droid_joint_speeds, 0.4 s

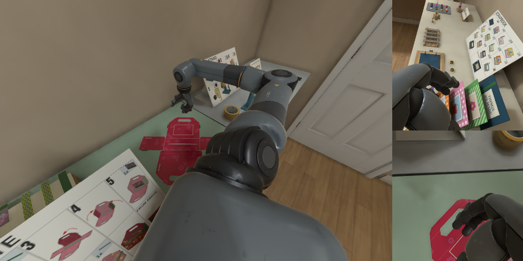R joints -48 83 41 94 -96 78 -42, 395 -581 119, 62 19 -76, -63 -47 -62, 55, tips 17 11 124, 27 82 125, 6 83 125, -13 40 66. L joints -37 94 66 126 -104 86 -52, 460 349 346, 65 -31 -69, -17 -95 27, 96, tips 17 13 122, 29 -106 123, 6 -107 125, -18 -107 121. Torso joints 629. Base. Head -68 47. Camera 80 -74 563, 26 -63 -73, -92 -38 0

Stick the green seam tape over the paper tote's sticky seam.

[0.00, 0.00, 0.00, 0.00, 0.00, 0.00, 0.00, 0.42, 0.000, 0.000, 0.000, 0.000, 0.000, 0.000, 0.000, 0.000, 0.000, 0.000, 0.000, 0.000, 0.00, 0.03, 0.01, 0.00, -0.04, 0.05, -0.04, 0.00, 0.000, 0.000, 0.000, 0.000, 0.000, 0.000, 0.000, 0.000, 0.000, 0.000, 0.000, 0.000, 0.000, 0.000, 0.000, 0.000, 0.00, 0.00]
